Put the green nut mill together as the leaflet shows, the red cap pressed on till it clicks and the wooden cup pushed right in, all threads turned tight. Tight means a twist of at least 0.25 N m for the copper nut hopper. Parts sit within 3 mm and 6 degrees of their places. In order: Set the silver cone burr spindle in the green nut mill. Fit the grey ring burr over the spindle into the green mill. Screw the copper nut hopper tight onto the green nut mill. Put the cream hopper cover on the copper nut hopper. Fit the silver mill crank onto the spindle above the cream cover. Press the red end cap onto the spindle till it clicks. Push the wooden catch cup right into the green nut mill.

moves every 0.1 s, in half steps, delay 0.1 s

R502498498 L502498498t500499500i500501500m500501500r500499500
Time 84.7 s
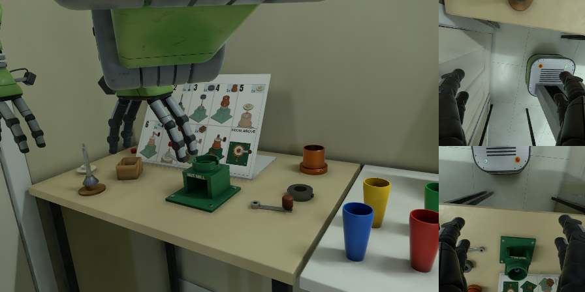C518 R463547392500600500410500543126t518426647i518574647m482574647r482426647e485499319 L382547417500600500590500457126t518574647i518426647m482426647r482574647e401505345

R512504503t500502501i500497501m500497501r500503501 L504500504500512500500t500498501i500503501m500503501r500497501
R527510509500502500500t500507502i500490503m500490503r500510503 L509500513500532500500t500492503i500512504m500512504r500488504
R544518518500504500500t500504500i500496500m500496500r500504500 L514502521500544500500t500498500i500502500m500502500r500498500
R555522525500504500500 L516502523500546500500t500497499i500502499m500502499r500498499e500500520
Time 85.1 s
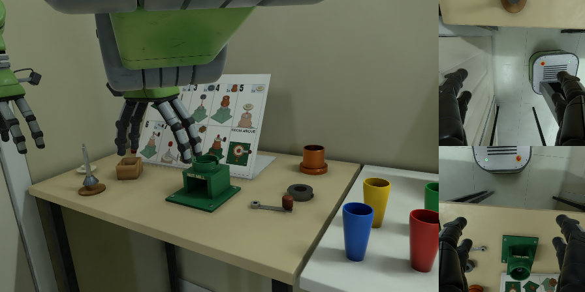C518 R467548393500600500410500544121t518430648i518568648m482568648r482432648e486500320 L384547419500600500583500444121t518569648i518432649m482432649r482568649e401505347

R563526528502504500500t500505501i500491502m500491502r500509502 L518502522502548500500i500499498m500499498r500501498e499494514
R565526528502506500500t500500499i500500499m500500499r500499499 L516502521502548500500t500497499i500502499m500502499r500498499e499498514
R565528526502506500500t500503499i500499499m500499499r500501499 L516500521500548500500t500495499i500503499m500503499r500497499
R565526528502504500500t500503499i500501498m500501498r500499498 L514500521500546500500t500495500i500504500m500504500r500496500
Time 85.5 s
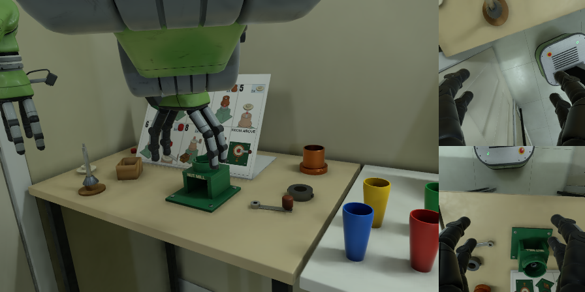C518 R480554400500600500412500547115t518433647i518564648m482564648r482435648e489502323 L387548424500600500559500419117t518567647i518433647m482433647r482567647e401505351

R565526528500504500500i500498499m500498499r500507499 L514500523502546500500t500492500i500508500m500508500r500492500
R565526528500506500500t500504499i500496499m500496499r500504499 L516504523502548500500t500497501i500507501m500508501r500493501
R565526528502506498500t500504500i500496500m500496500r500504500 L516502523500548500500t500489502i500519502m500519502r500481502
R565526528502506498500i500495500m500495500r500504500 L516502521500546500500t500500499i500502500m500502500r500498500
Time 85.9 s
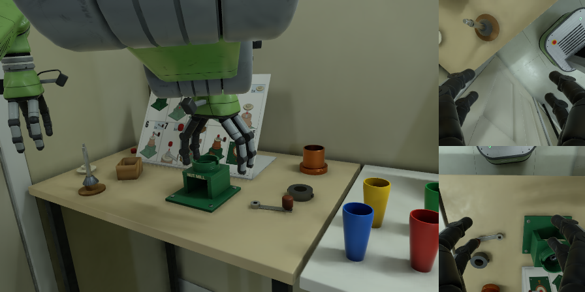C518 R494560406499600499414500550107t518438646i518562647m482562647r482440647e493503329 L390549430500600500527500404102t518560647i518442647m482442647r482558647e401507355

R563526528502504500500t500507500i500495500m500495500r500505500e521492530 L516502521500546500500t500496499i500504499m500501499r500496499
R565526528502504500500t500509500i500495500m500495500r500505500e523492532 L516500521502548500500t500494499i500500498m500500498r500500498e501502514
R565526528502506500500t500509500i500491500m500491500r500504500 L514500521502548500500t500490500i500508499m500508499r500492499
R565526528502506500500t500507500i500495500m500495500r500505500 L514502521500546500500t500491500i500504500m500504500r500496500
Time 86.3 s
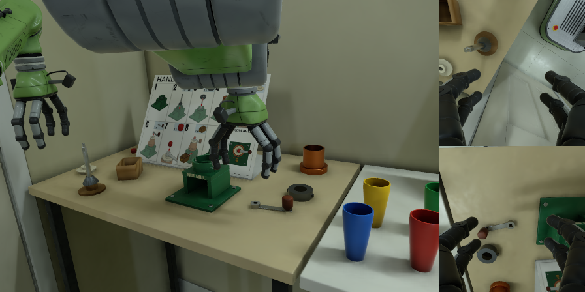C518 R507566413499600499415500553093t518447647i518556647m482556647r482445647e497502335 L393549435500600500493500400087t518552647i518449647m482448647r482551647e401507360

R563526528502504500500t500505500i500495500m500495500r500505500 L516502523500546500500t500492500i500505500m500505500r500495500
R563526528502504498500t500505500i500495500m500495500r500505500 L516502523500548500500i500505500m500505500r500495500
R565526528502506498500t500505500r500505500 L514502523500548500500t500494500
R565526528502506500500t500505500i500495500m500495500r500505500 L514502521500546500500t500495500i500505500m500505500r500495500
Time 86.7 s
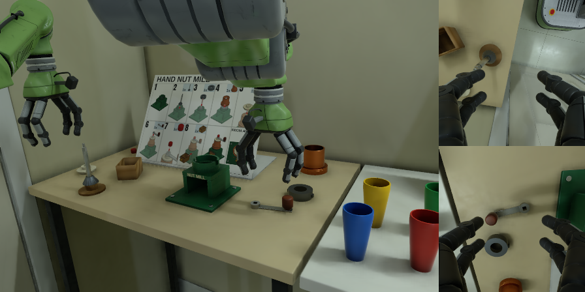C518 R521572419500600499417500556079t518454647i518549647m482549647r482450647e503502343 L396550440500600500459500409071t518542647i518455647m482455647r482545647e402508365

R563524528502506500500t500506500i500495500m500495500r500509500 L516502521502546500500i500505500m500505500r500495500
R563524526t500505500i500495500m500495500r500505500 L516500521502548500500t500495500i500505500m500505500r500495500
R554520521502504498500i500495500m500495500r500505500 L516500521500548500500t500495500i500505500m500509500r500495500
R538514516t500502500i500495500m500495500r500505500 L516502521500546500500t500495500i500505500m500505500r500495500
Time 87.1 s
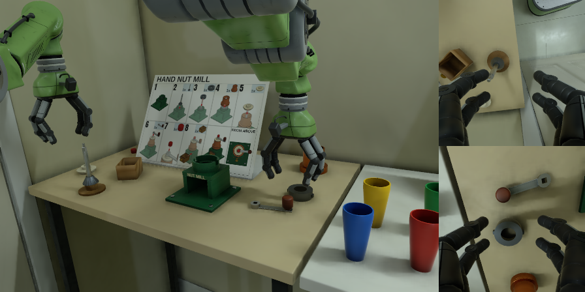C518 R535578425499600499419500559067t518461647i518543647m482543647r482458647e511498353 L399551445500600500430500429059t518536647i518461647m482460647r482539647e402509370

R521508508502502500500i500495500m500495500 L514502521500546498500t500495500i500510500m500509500r500490500
R508502501t500506499i500492499m500492499r500508499 L514502521502548498500t500495500i500505500m500506500r500494500
Rt500511498i500485498m500485498r500514498 L514500521502548500500t500495500i500509500m500506500r500491500
Rt500499500i500499500m500499500r500499500 L514500523502546500500t500495500m500506500
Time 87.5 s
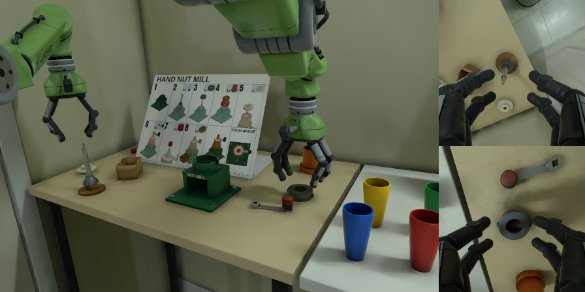C518 R539579427500600500420500560050t518467646i518533646m482533646r482467646e514495357 L403552451500600500408500461044t518529647i518469647m482470647r482530647e403509376

Ri500504501m500504501r500495501 L516500523500546500500t500495500m500505500r500495500
Rt500494501r500493501 L516502521500546500500t500495500i500505500m500505500r500495500
L511500513502534500500t500495500i500505500m500505500r500495500
L505498506t500496499i500506499m500506499r500494499
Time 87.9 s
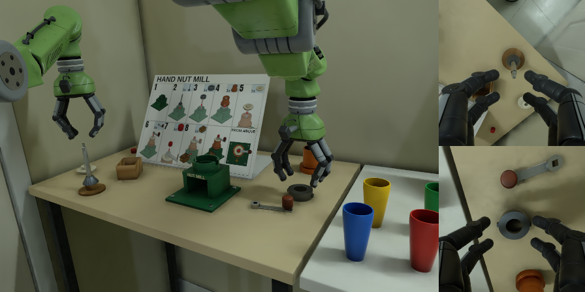C518 R539580427500600500420500560057t518463646i518536647m482536647r482463647e514496357 L406552455500600499401500489032t518524647i518475647m482475647r482524647e404509380

Lt500489496i500515495m500516495r500485495
L500498496t500497499i500503499m500503499r500497499
Lt500502501i500497501m500497501r500503501
hold
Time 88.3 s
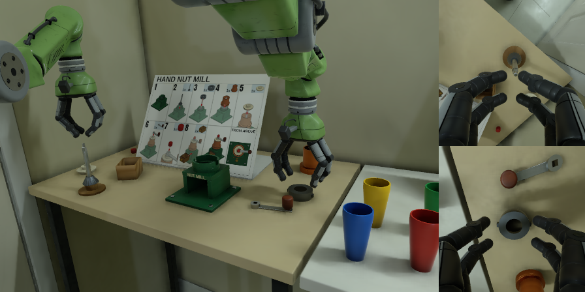C518 R539579427500600500420500560058t518463647i518537647m482537647r482463647e514496357 L406552456500600500400501492016t518516645i518484645m482484645r482515645e404509381

hold
R500498496 L500496496
R499496494
hold
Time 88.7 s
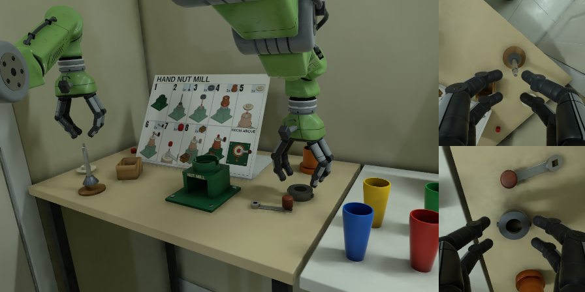C518 R539579427500600500420500560058t518463647i518537647m482537647r482463647e514496357 L406552456500600500400500492025t518520646i518479646m482479646r482521646e404509380

L502498496
hold
L500502500
L495518507
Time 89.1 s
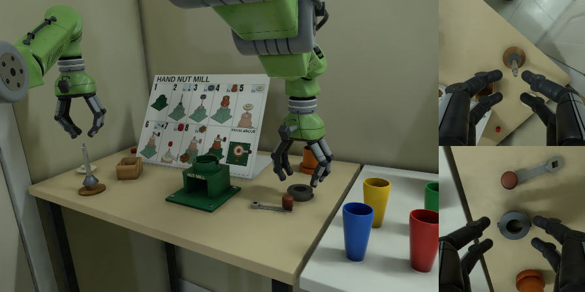C518 R539579427500600500420500560058t518463647i518537647m482537647r482463647e514496356 L406552455500600500400500492025t518520646i518479646m482479646r482521646e404509380

L491534513
L493542509
L496542502
L500540496
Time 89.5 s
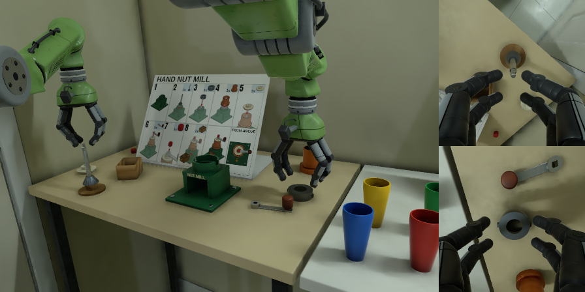C518 R539579427500600500420500560058t518463647i518537647m482537647r482463647e514496356 L405560458501600500400501492025t518520646i518479646m482479646r482521646e404511382

L502532496t500497500i500503500m500503500r500497500
L502520496t500496500i500504500m500504500r500496500
L500508498t500496500i500504500m500504500r500496500
Lt500496500i500504500m500504500r500496500
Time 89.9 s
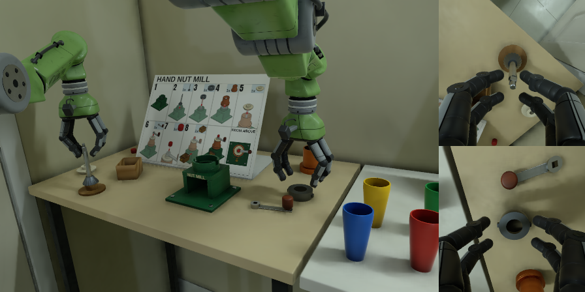C518 R539579427500600500420500560058t518463647i518537647m482537647r482463647e514496356 L405566458500600500400500492019t518517646i518482646m482482646r482518646e404514381

Lt500496500i500504500m500504500r500496500
Lt500496500i500504500m500504500r500496500
Lt500496500i500504500m500504500r500496500
Lt500496500i500504500m500504500r500496500
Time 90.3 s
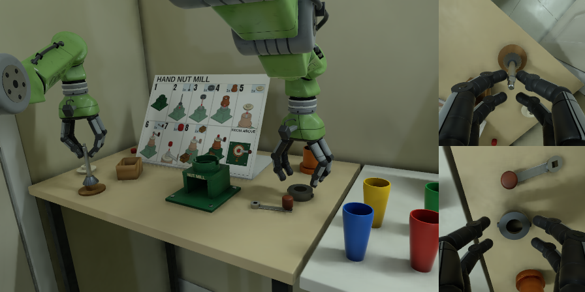C518 R539579427500600500420500560058t518463647i518537647m482537647r482463647e514496356 L405566458500600500400500492010t518513646i518486646m482486646r482514646e404514381

Lt500501500i500499500m500504500r500496500
Lt500501500i500499500m500504500r500496500
Lm500505500r500496500
Lm500505500r500495500
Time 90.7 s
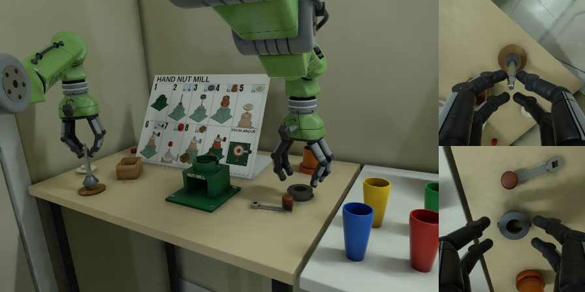C518 R539579427500600500420500560058t518463647i518537647m482537647r482463647e514496356 L405566458500600500400500492011t518513647i518485647m482491646r482509646e404514381

Lm500505500
Lt500494498i500508497m500506497r500494497
Lt500497500i500503500m500503500r500497500
Lt500499500i500501500m500502499r500498499
Lt500495498i500508497m500509496r500491496
Lt500490495i500515493m500516492r500484492
Lt500488494i500518491m500519490r500481490
L502492498i500517492
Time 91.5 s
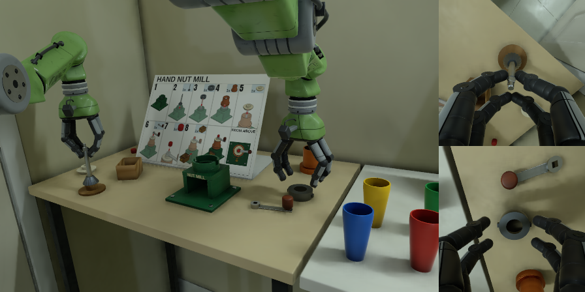C518 R539579427500600500420500560058t518463647i518537647m482537647r482463647e514496356 L405566458500600500400500492006t518510646i518488646m482495646r482506646e404514381

L502470498
L506448495
L520444494500504502500
L539452490498506502500
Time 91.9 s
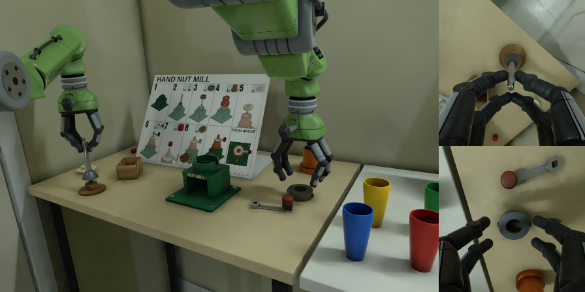C518 R538579427500600500420500560058t518463647i518537647m482537647r482463647e514496356 L405561458501600501400501492006t518510646i518488646m482495646r482505646e404512381

L569462487498508500500
L593470483500512498500
L605476482500514500500
L608474479500514500500
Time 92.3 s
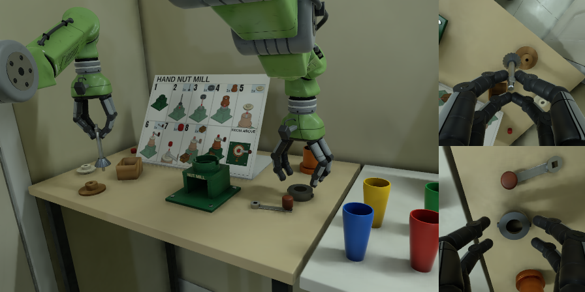C518 R538579427500600500420500560058t518463647i518537647m482537647r482463647e514496356 L418553456500600501400500498006t518510646i518488646m482495646r482505646e409509380

L610472479500514498500
L608474479498514498500
L607474481498514500500
L609474481500514500500e549480511
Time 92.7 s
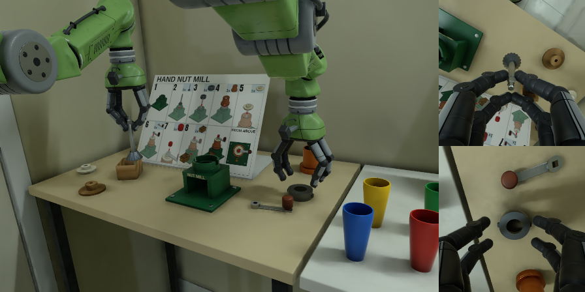C518 R539579427500600500420500560058t518463647i518537647m482537647r482463647e514496356 L441548452500600500400500508006t518510646i518488646m482495646r482505646e418505380

L608476479500514498500e551482511
L608478479500514498500e554478513
L606480479500514498500e554474515
Re502496504 L603484480500514498500e556478515
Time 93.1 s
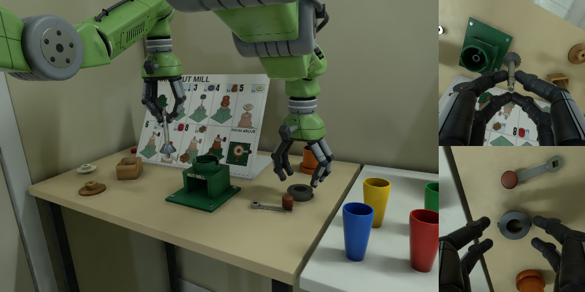C518 R539579427500600500420500560058t518463647i518537647m482537647r482463647e514496356 L464544448499600500402499519006t518510646i518488646m482495646r482505646e429501382

L585494484500512498500
L561504488500508498500
L533520493500506498500
L514528495502506498500
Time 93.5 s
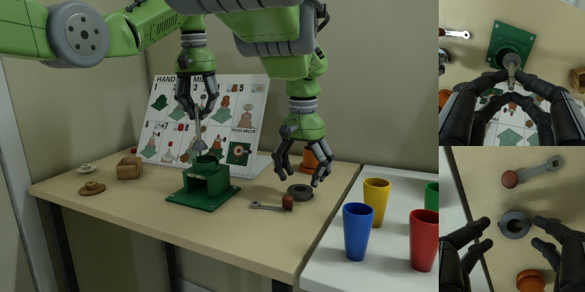C518 R539579427500600500420500560058t518463647i518537647m482537647r482463647e514496356 L483543445499600500404500527006t518510646i518488646m482495646r482505646e438497384

L500520496
hold
hold
hold
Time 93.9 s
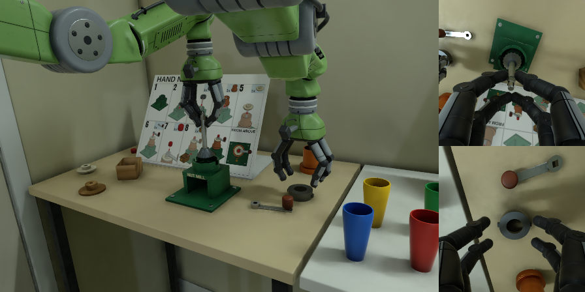C518 R539579427500600500420500560058t518463647i518537647m482537647r482463647e514496356 L485547445500600500404500529006t518510646i518488646m482495646r482505646e439499383

hold
hold
hold
hold
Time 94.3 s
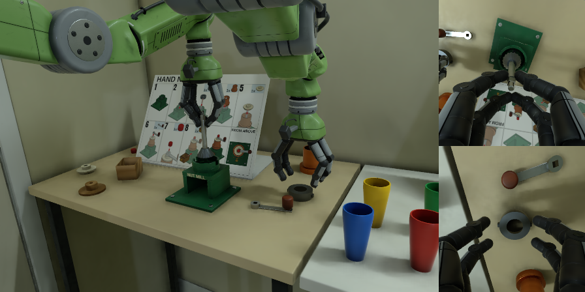C518 R539579427500600500420500560058t518463647i518537647m482537647r482463647e514496356 L485547445500600500404500529006t518510646i518488646m482495646r482505646e439500383

L496498498
L496500500500498500500
L496502502500496500500
L496506500
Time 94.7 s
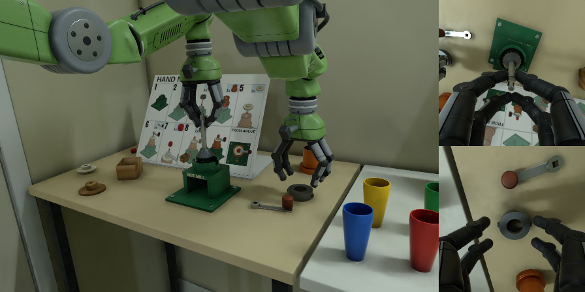C518 R539579427500600500420500560058t518463647i518537647m482537647r482463647e514496356 L484547445500600500404500529006t518510646i518488646m482495646r482505646e439500383

L498508498
L498510496
L498508498
L498508496
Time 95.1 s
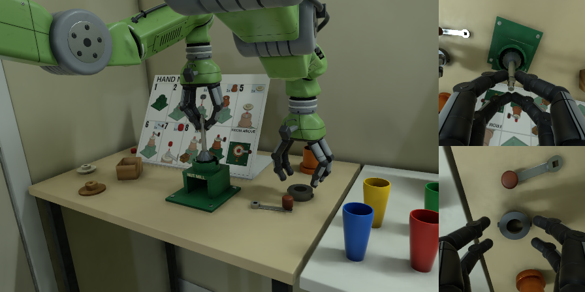C518 R539579427500600500420500560058t518463647i518537647m482537647r482463647e514496356 L484550445500600500404500528006t518510646i518488646m482495646r482505646e438500384

L500508496
L500510496
L498508496
L498506496
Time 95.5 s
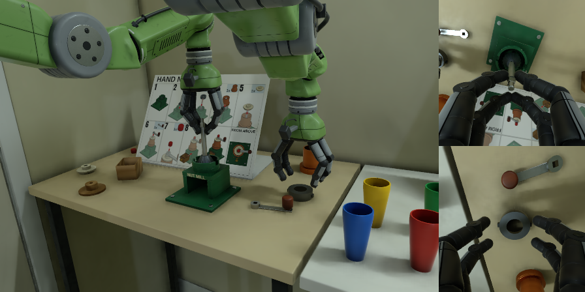C518 R539579427500600500420500560058t518463647i518537647m482537647r482463647e514496356 L484552445500600500404500528006t518510646i518488646m482495646r482505646e438501383

hold
hold
hold
R498514504 L498498498t500493497i500510496m500512495r500489495
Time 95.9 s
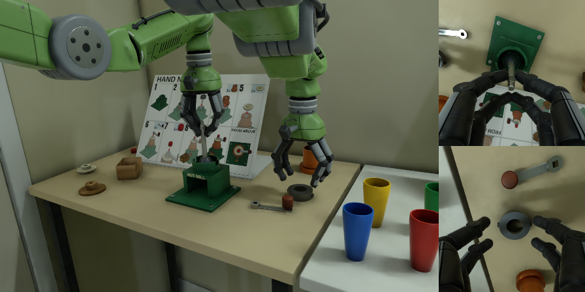C518 R539579427500600500420500560058t518463647i518537647m482537647r482463647e514496356 L484553445500600500404500528006t518510646i518488646m482495646r482505646e438502383

R497530508 Lt500499499i500502499m500502499r500498499
R495534507 Lt500501500i500499500m500499500r500501500
R496528502t500503500i500497500m500497500r500503500 Lt500501500i500499500m500499500r500501500
R498518498t500505500i500495500m500495500r500505500 Lt500502500i500498500m500498500r500502500
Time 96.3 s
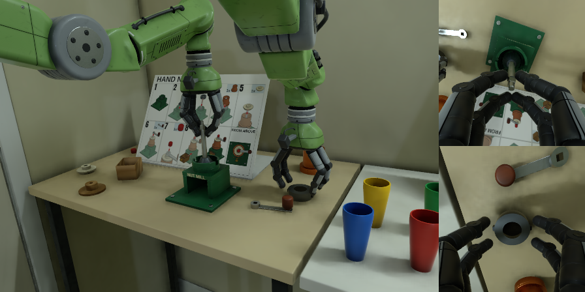C518 R538586429500600500420500560058t518463647i518537647m482537647r482463647e515495360 L484553445500600500404500528009t518512646i518486646m482493647r482507647e438502383

R500506496t500505500i500495500m500495500r500505500 L498494496t500502500i500498500m500498500r500502500
R500500496t500505500i500495500m500495500r500505500 L498472496t500507500i500492500m500490500r500510500
Rt500505500i500495500m500495500r500505500 L498450496500502500500t500508500i500492500m500487500r500512500
Rt500505500i500495500m500495500r500505500 L496440496t500506500i500494500
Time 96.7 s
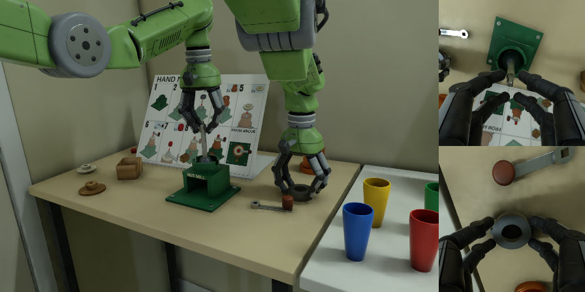C518 R539588429500600500420500560046t518469647i518531647m482531647r482468647e515495361 L484549445501600501404500528019t518517646i518482646m482488647r482513647e438501383

Rt500505500i500495500m500495500r500505500 L488444497500502500500t500501500i500500501m500496500r500504500
Rt500501500i500498500m500498500r500501500 L469462493500502500500t500501501i500500501m500497500r500503500
Rt500505499i500491498m500491498r500508498 L449482489500504500500t500502500m500497500r500503500
Rt500510497i500484495m500484495r500515496 L426504485498506500500i500499500
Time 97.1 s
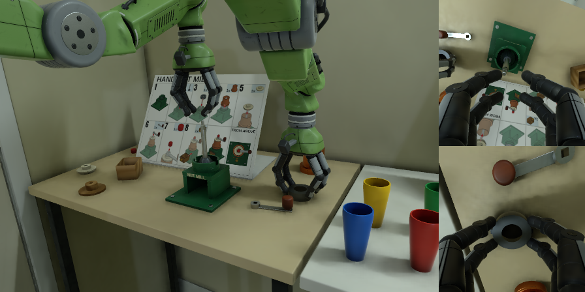C518 R539588429500600500420500560042t518471647i518529647m482529647r482471647e515495361 L480540444501600501404501529026t518521647i518478647m482480647r482520647e437497383

Rt500514496i500480494m500480494r500519494 L408522485498506502500t500502500r500502500
Rm500482494 L404538483498508502500i500498500m500499500r500502500
Ri500482495 L406546483500508502500t500502500m500498500r500502500
L408550481500508500500t500501500
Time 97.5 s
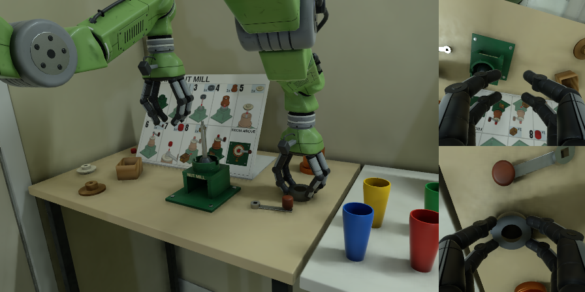C518 R538588429500600500420500560039t519472646i518527646m482527646r482472646e515495361 L461545441501600501406500534030t518523647i518477647m482477647r482523647e426503377

L410550481498508500500t500501500i500498500r500502500
Rm500483495 L410550483498508502500t500501500r500501500
L410552485500506502500t500502500m500499500r500502500
L410552483500506502500r500501500
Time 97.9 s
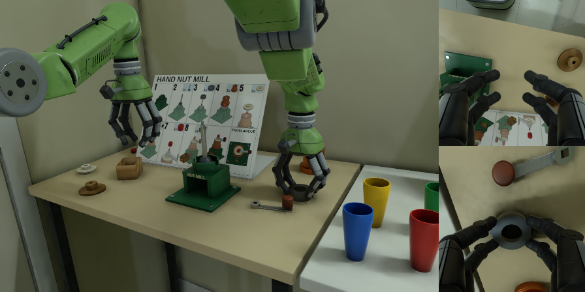C518 R538588429500600500420500560039t519472646i518527646m482527646r482472646e515495361 L442556438501600500408501540033t518524647i518475647m482476647r482525647e416512369

L412552483500508502500i500499500m500498500r500501500
L414550482500508502500
L420546484500506500500
L439534488500504500500
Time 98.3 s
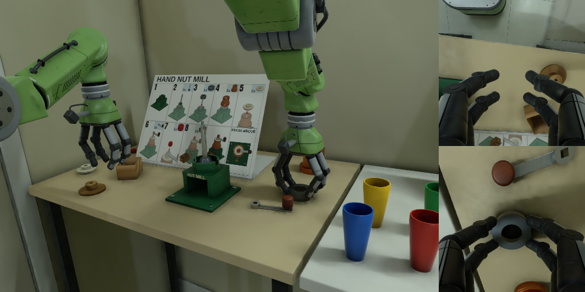C518 R538588429500600500420500560039t519472646i518527646m482527646r482472646e515495361 L422568435501600500411501545035t518526647i518474647m482474647r482526647e408521360

L459522490500502502500
L481510494
hold
L500498498
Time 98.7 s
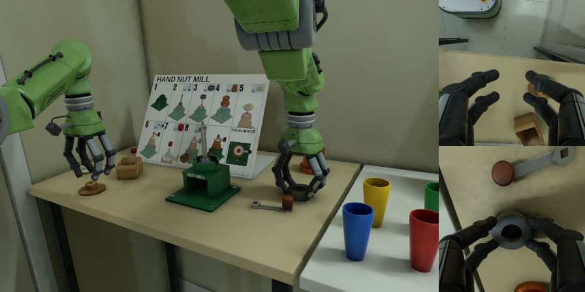C518 R538588429500600500420500560039t519472646i518527646m482527646r482472646e515495361 L416572434500600500411500546035t518526647i518474647m482474647r482526647e406522358

hold
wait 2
R497494494
hold
hold
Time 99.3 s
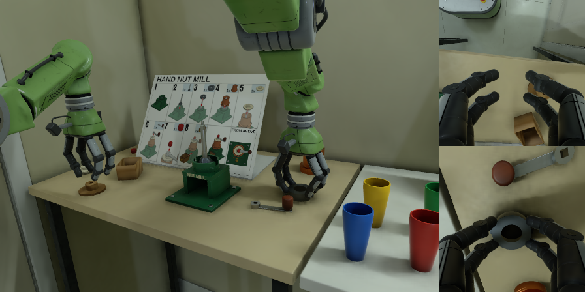C518 R538587429500600500420500560039t519472646i518527646m482527646r482472646e515495361 L416572434500600500411500546035t518526647i518474647m482474647r482526647e406522358

hold
R486470499
R470442503
R448424507500498500500
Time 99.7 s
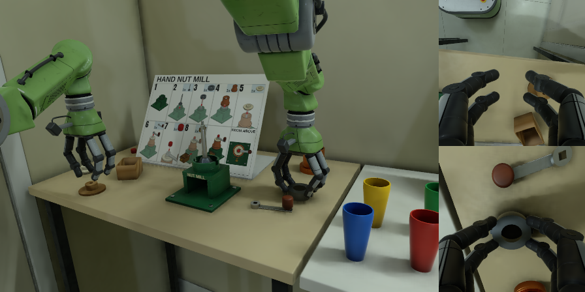C518 R537586429500600500420500560039t519472646i518527646m482527646r482472646e514495360 L416572434500600500411500546035t518526647i518474647m482474647r482526647e406522358

R433416509500496500500
R423412512500496500500
R423412514498496500500e464482506 Le500498504
R423414514498496500500
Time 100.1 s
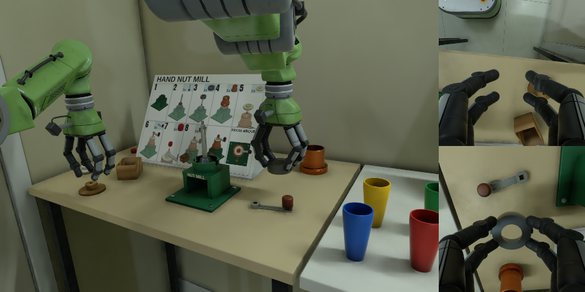C518 R525569432500600501419499559039t519472646i518527646m482527646r482472646e507495356 L416572434500600500411500546035t518526647i518474647m482474647r482526647e406522358

R423412516
R423414514498496500500
R421414514498496502500
R417420514500496502500
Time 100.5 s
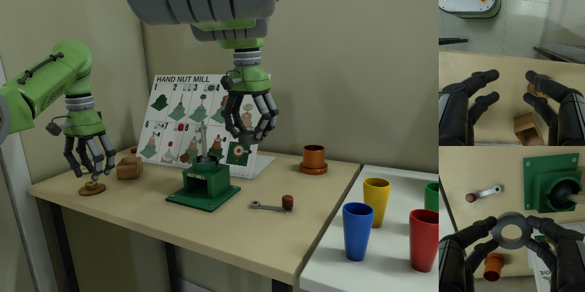C518 R509552435500600500418500557039t519472646i518527646m482527646r482472646e500490358 L416572434500600500411500546035t518526647i518474647m482474647r482526647e406522358

R415430514500496500500
R417456514
R425480513500498500500
R447506509500498502500
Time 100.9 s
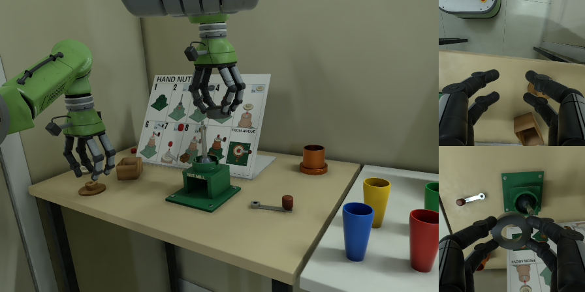C518 R491538439500600500416500555039t519472646i518527646m482527646r482472646e492482361 L416572434500600500411500546035t518526647i518474647m482474647r482526647e406522358

R470522505500498502500
R488544499500498502500
R498564496e498520500
R500574496502498500500
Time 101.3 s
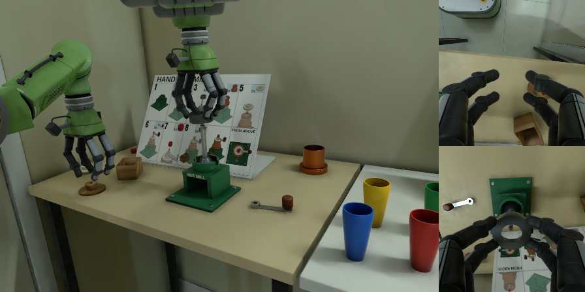C518 R483545441500600500415500553039t519472646i518527646m482527646r482472646e488485364 L416572434500600500411500546035t518526647i518474647m482474647r482526647e406522358

R500574496502498500500
R500566496
R502554496502498502500
R504530498
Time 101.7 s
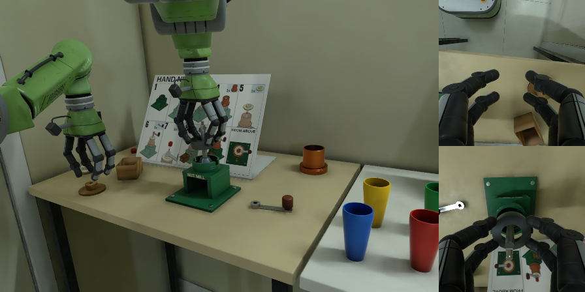C518 R482559441500600499415500553039t519472646i518527646m482527646r482472646e488489364 L416572434500600500411500546035t518526647i518474647m482474647r482526647e406522358

hold
R502496496500500500500
hold
hold
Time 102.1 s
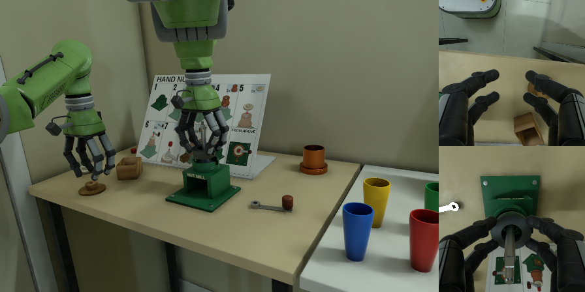C518 R483563441500600500415500552039t519472646i518527646m482527646r482472646e488490364 L416572434500600500411500546035t518526647i518474647m482474647r482526647e406522358

hold
hold
R504498498
hold
R504498498
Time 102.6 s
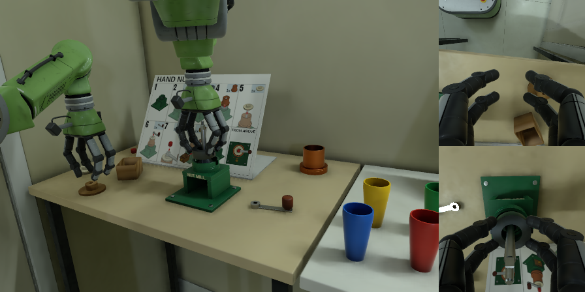C518 R483563441500600500415500552039t519472646i518527646m482527646r482472646e488490364 L416572434500600500411500546035t518526647i518474647m482474647r482526647e406522358

hold
hold
Rt499513496i501482495m501483496r501518495
Ri501482495m501483496r501518495
R502500498i501482495m501483495r501518495
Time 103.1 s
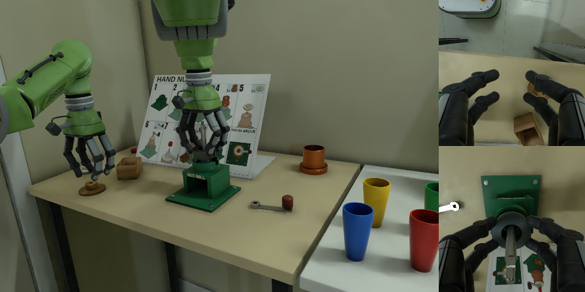C518 R483563441500600500415500552039t519472646i518527646m482527646r482472646e488490364 L416572434500600500411500546035t518526647i518474647m482474647r482526647e406522358

R502502498500498500500i501482495m501482495r501517495
R502506496i501482495m501482495r501517495
R502506496i501482495m501482495r501517495
R502506498i501482495m501482495r501517495
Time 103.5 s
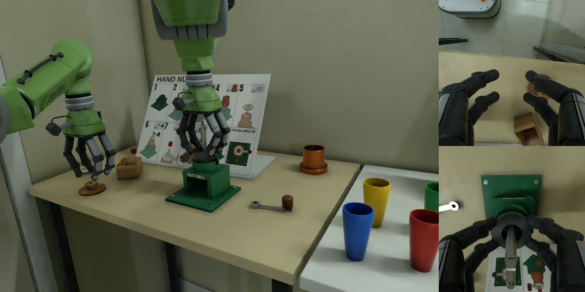C518 R483565441500600499414500551039t518473646i518527646m482527647r482473646e488490365 L416572434500600500411500546035t518526647i518474647m482474647r482526647e406522358

R502506498i501482495m501482495r501517495
R502506496i501482495m501482495r501517495
R500504496i501482495m501482495r501517495
Ri501482495m501482495r501517495
